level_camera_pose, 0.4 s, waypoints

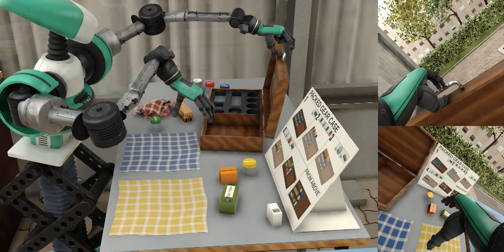R -8 658 1345, 0 100 0, 98 0 -20, 96, tips 15 -12 123, 21 106 124, 4 106 125, -13 107 122, -28 104 102. L 343 572 1685, 45 89 -6, -88 45 12, 23, tips 15 -30 123, 23 -68 125, 7 -68 125, -10 -41 63, -22 -40 56. Base. Camera 1702, -1 46 89, 100 3 0
R498664586500600500598500480096t500500500i500500500m500500500r500500500l500500500 L586643671545589494412545512023t500500500i500500500m500500500r500500500l500500500 B500500500

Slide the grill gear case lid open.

L586643671545589494411545512038t499513502i500499500m500499500r500500503l501500503
